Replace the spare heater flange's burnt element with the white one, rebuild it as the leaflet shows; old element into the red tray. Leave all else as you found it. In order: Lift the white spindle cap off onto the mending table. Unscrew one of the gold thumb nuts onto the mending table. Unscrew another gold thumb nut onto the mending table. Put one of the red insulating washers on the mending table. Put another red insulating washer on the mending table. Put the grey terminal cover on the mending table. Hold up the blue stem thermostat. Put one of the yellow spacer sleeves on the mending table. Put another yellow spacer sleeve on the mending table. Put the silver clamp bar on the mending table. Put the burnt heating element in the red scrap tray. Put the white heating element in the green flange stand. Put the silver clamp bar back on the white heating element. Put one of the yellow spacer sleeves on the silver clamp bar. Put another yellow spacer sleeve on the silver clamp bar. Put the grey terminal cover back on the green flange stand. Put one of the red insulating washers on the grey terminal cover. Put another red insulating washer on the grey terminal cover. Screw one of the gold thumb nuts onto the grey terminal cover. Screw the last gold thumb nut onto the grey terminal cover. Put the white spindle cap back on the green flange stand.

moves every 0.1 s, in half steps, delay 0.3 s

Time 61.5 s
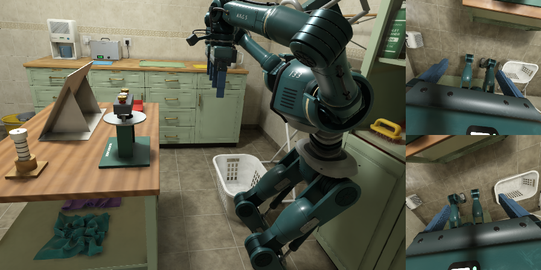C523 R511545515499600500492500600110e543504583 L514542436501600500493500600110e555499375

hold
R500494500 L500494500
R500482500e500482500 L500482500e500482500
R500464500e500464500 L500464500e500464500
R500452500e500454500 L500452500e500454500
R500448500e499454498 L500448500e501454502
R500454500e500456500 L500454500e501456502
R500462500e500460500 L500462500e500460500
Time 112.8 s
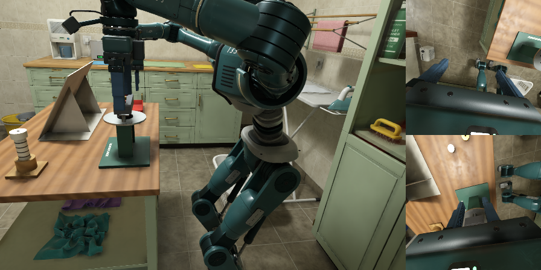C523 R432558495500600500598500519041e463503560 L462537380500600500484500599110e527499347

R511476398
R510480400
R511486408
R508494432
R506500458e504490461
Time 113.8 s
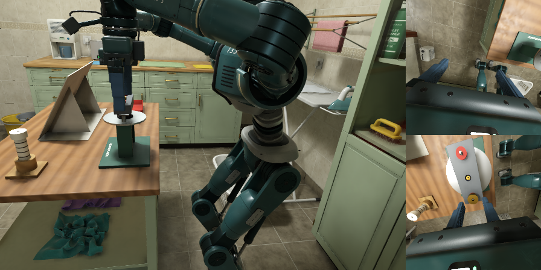C523 R437549454501600500598499519041e459498526 L462537380500600500484500599110e527499348

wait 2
R499514503
R499528503
R499534503
R500530500
R500518500
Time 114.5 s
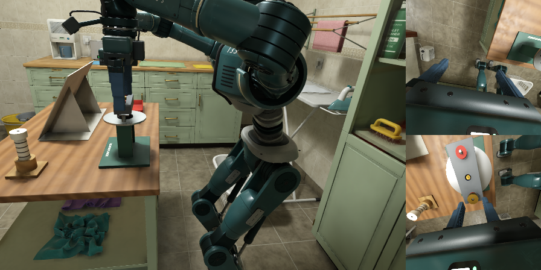C523 R437551454500600500598500519041e458500527 L462537380500600500484500599110e527500347

R500508500
hold
R500500500501500502460
hold
hold
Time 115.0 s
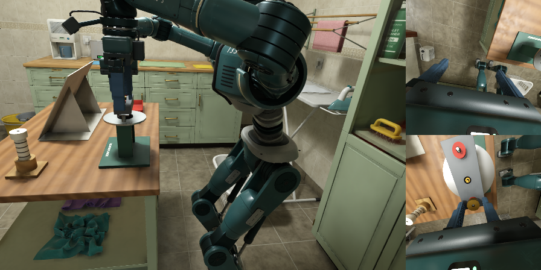C523 R437556455500600500598500519041e457502527 L462537380500600500484500599110e527500347

hold
hold
hold
hold
hold
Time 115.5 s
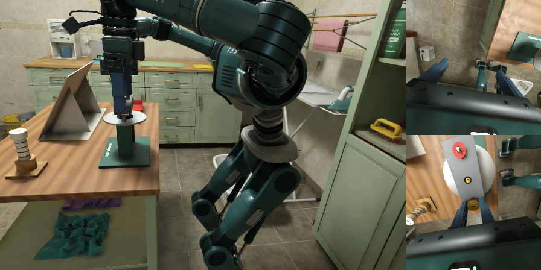C523 R437556455499600500598500519027e458501527 L462537380500600500484500599110e527500347

R500500500499454498500
R500500500499408498500
R500500500499390498500
R502500499499390498500
R502500499499390498500
R502500499499390498500e498508501
R502500499499388498500
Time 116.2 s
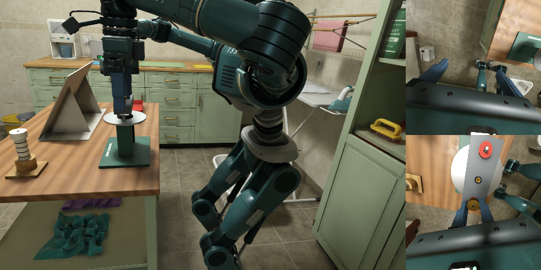C523 R436556454499600500568500574027e457505527 L462537380500600500484500599110e527500347

R503500501499390498500
R503500501499390498500
R503500501499388498500
R503500501499388498500
R503500501499396498510
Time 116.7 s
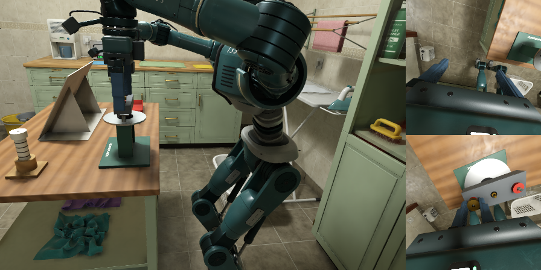C523 R436556454499600500472500596027e456508527 L462537380500600500484500599110e527499347

R501500502499436498508
R501500502499476498500
hold
R500500500500508500500
R500500500500550500500
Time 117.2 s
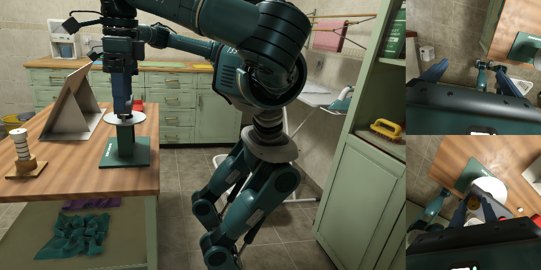C523 R437556455500600500411500546035e455510527 L462537380500600500484500599110e527499347

R500500500500594500500e502486499
R500500500502612499500
R500498500502616499500
R499500498501616502500
R500500500501618502500
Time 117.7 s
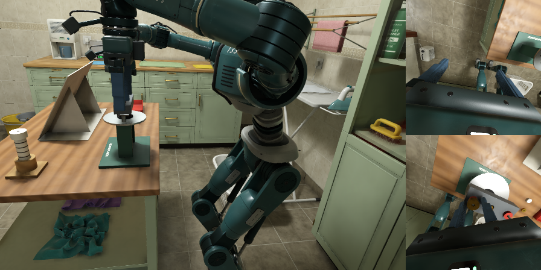C523 R437556455500600500441500581035e456508527 L462537380500600500484500599110e527499347

R500500500500618500500e504484501
R498500501500616500500
R500498500500616500500
R500500500502618499500
R500500500502618499500
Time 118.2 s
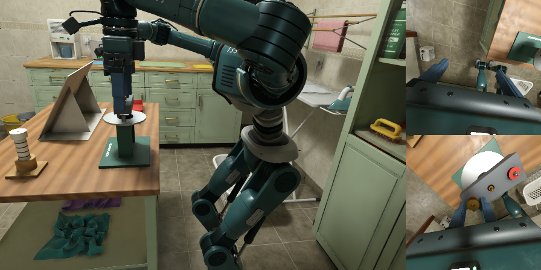C523 R437556454500600500544500590035e457505527 L462537380500600500484500599110e527500347

R500500500501616502500
R500500500501618502500e506480500
R501500502500616500500
R500500500500618500500
R500500500500614500500
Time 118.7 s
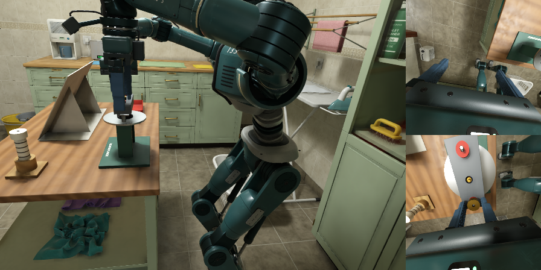C523 R437556454500600500600500503035e458501527 L462537380500600500484500599110e527500347

R502500499502614499500e509476495
R502498499502616499500
R499498498503616501500
R500500500501618502500
R500502500501618502500
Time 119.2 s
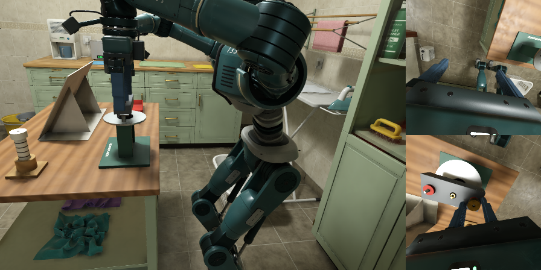C523 R437556455500600500549500413035e460495526 L462537380500600500484500599110e527499347

R500500500500616500500
R500500500500616500500e513474489
R500500500502616499500
R500498500502618499500
R500498500500614500500
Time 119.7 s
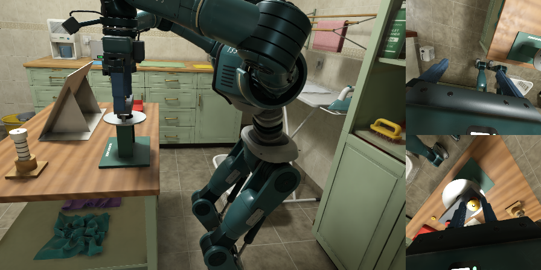C523 R437556454500600500445500416035e463489524 L462537380500600500484500599110e527499347

R500500500500600500500
R500500500502582499500
R500500500502572499465e524470478
R500500500500548500500e526466477
hold
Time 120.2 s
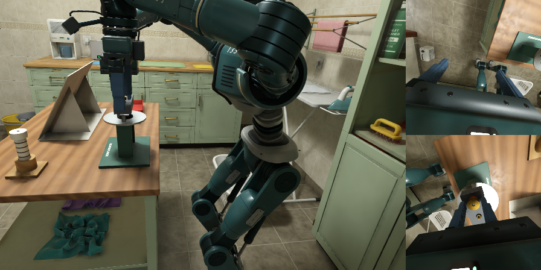C523 R437556454500600500400500502035e466484521 L462537380500600500484500599110e527499347

R500498500500502500500
R500498500500494500500
R500498500500456500500
R500498500500410500500
R500498500498388501500
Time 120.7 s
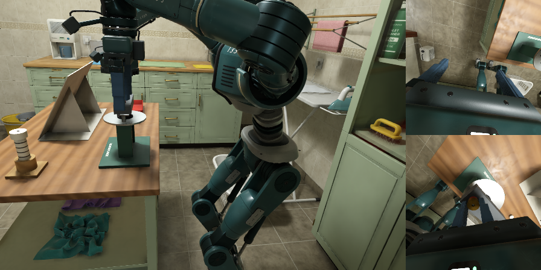C523 R437556454500600500405500530027e470479518 L462537380500600500484500599110e527499347

R500498500497384499500
R500498500497384499500
R500498500497382499500
R502498499500384500500
R503498501498384501500
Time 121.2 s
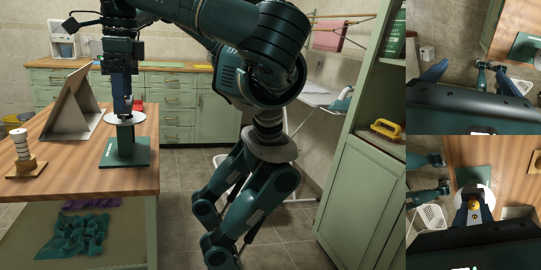C523 R437556454500600500416500446027e465486522 L462537380500600500484500599110e527499347

R503500501497384499500
R503500501499382498500e492518507
R503500501499382498500
R503500501499382498500
R501500502497382499500
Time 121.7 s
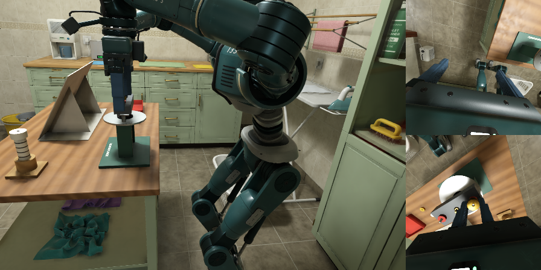C523 R436556454500600500509500400027e461492525 L462537380500600500484500599110e527499347

R501500502497384499500
R501500502499382498500
R501500502499384498500
R501500502499384498500e495514504
R501500502499384498500
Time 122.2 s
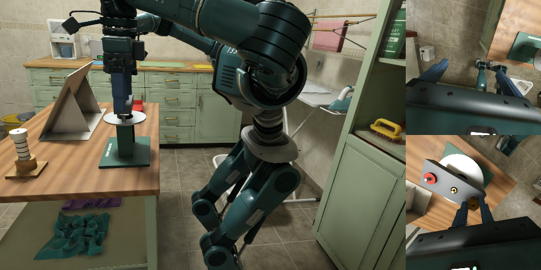C523 R437556454499600500593501462027e459498526 L462537380500600500484500599110e527499347

R501500502499382498500
R501500502499382498500
R501500502499384498500
R499500503500384500500
R499500503500384500500e497510499
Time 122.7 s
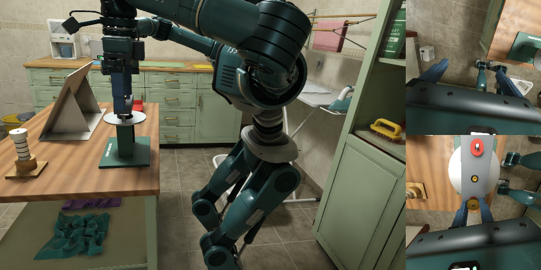C523 R437556454500600500576501565027e457503527 L462537380500600500484500599110e527499347

R499500503500382500500
R498500501500382500500
R500500500500384500500
R500500500499384498500
R500500500499388498500
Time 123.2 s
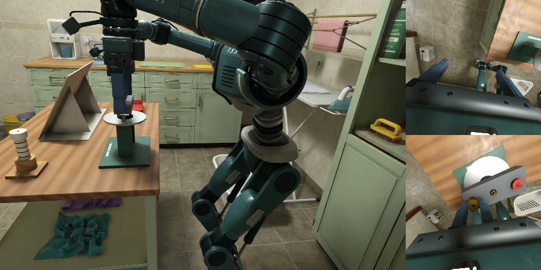C523 R437556454500600500477500597027e456507527 L462537380500600500484500599110e527500347

R500500500497428499500
R500500500497472499500e501496502
hold
hold
R500500500500500500510
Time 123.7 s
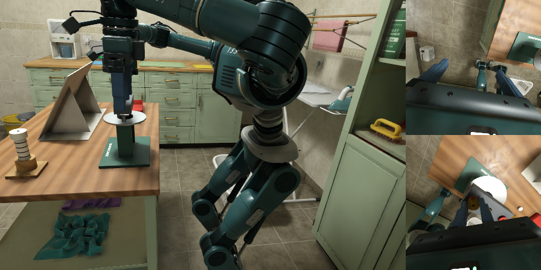C523 R437556454500600500411500546027e456509527 L462537380500600500484500599110e527500348

R500500500500500500508
hold
hold
R500500500500506500500
R500500500500544500500
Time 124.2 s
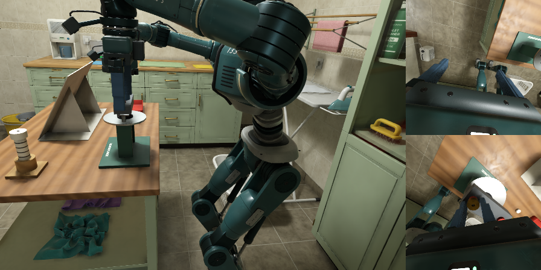C523 R437556455500600500411500546035e456508527 L462537380500600500484500599110e527500348

R500500500500588500500
R500500500502612499500
R500500500502616499500
R500498500500616500500
R500498500501618502500
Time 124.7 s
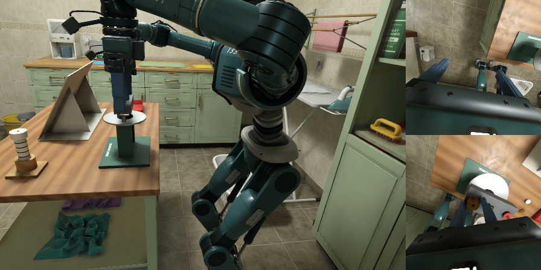C523 R437556455500600500439500579035e456507527 L462537380500600500484500599110e527500348

R500500500500616500500e504482501
R500500500500618500500
R501500502500616500500
R500500500500614500500
R500500500502614499500
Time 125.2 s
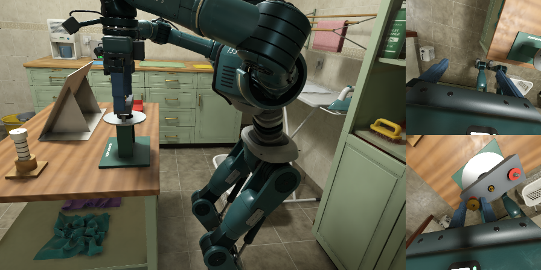C523 R437556454500600500543500590035e457503527 L462537380500600500484500599110e527500348

R500500500503616501500e507478496
R500500500503618501500
R500500500500616500500
R500500500500616500500
R500500500501618502500
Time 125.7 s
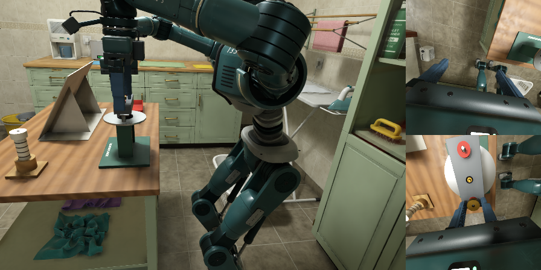C523 R437556455500600500600500504035e458499526 L462537380500600500484500599110e527499347

R502500499501616502500e511474494
R502500499500616500500
R500498500500616500500
R500500500502616499500
R500500500502616499500
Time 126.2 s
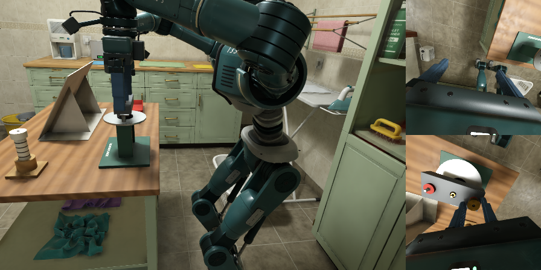C523 R437556455500600500550500414035e461493526 L462537380500600500484500599110e527500347

R500500500502618499500
R500500500500618500500e515472489
R500500500501616502500
R500498500503616501500
R500500500502616499500
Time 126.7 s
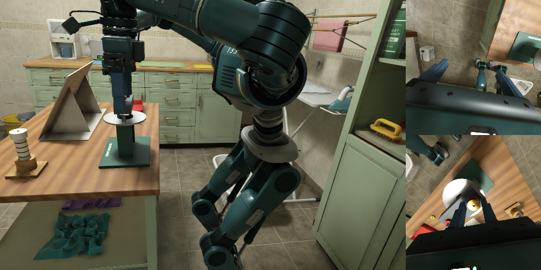C523 R437556454500600500447500415035e464487523 L462537380500600500484500599110e527500348

R498500501500618500500
R500500500500612500465
R500500500500572500500
R500500500500528500500
R500500500500504500500
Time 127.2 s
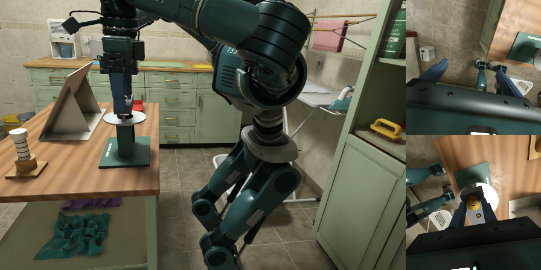C523 R437556455500600500400500508035e468481520 L462537380500600500484500599110e527500348

R500500500500494500500
R500500500500456500500
R500500500500412500500e488514508
R500500500500388500500
R500500500500384500500
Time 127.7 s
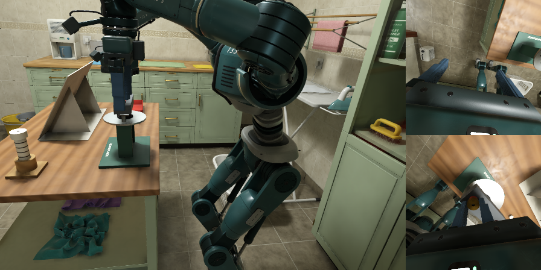C523 R437556455500600500403500525027e468481520 L462537380500600500484500599110e527500348

R500500500497384499500
R502500499497384499500
R502500499499382498500
R502500499500384500500
R503500501497384499500
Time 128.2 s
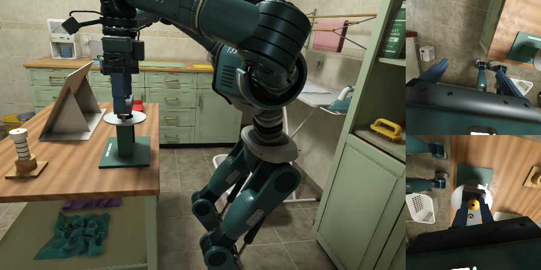C523 R436556454500600500430500429027e464487523 L462537380500600500484500599110e527499347

R503500501499384498500
R503500501499382498500e492518507
R503500501499384498500
R503500501499384498500
R501500502497384499500
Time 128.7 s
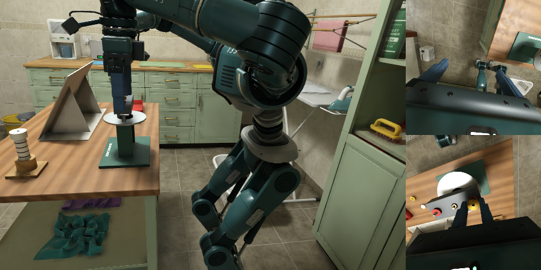C523 R436556454500600500531500405027e460494525 L462537380500600500484500599110e527499347

R501500502497384499500
R501500504499384498500
R501500504499382498500e495516504
R501500502499384498500
R501500502499384498500
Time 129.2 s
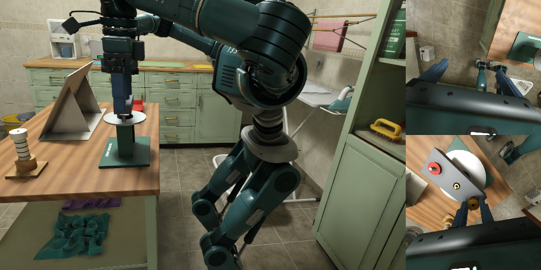C523 R437556454499600500599501483027e458499527 L462537380500600500484500599110e527499347

R499500503499382498500
R499500503499382498500
R499500503500384500500e497508499
R499500503500384500500
R499500503500386500500
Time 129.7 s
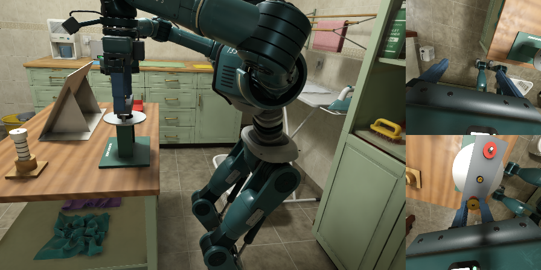C523 R437556454500600499560501580027e457504527 L462537380500600500484500599110e527500348

R498500501500382500500
R498500501500384500500
R498500501500384500500
R498500501500388500500
R500500500500426500500
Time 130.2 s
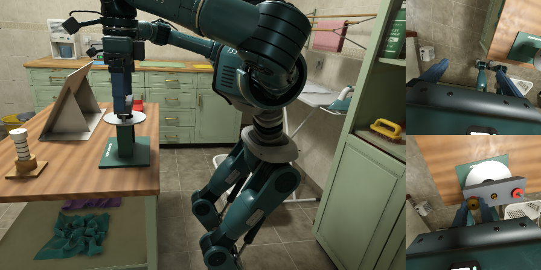C523 R437556454500600500458500591027e456507527 L462537380500600500484500599110e527500348

R500500500499470498500
hold
hold
R500500500500500500510
R500500500500500500508
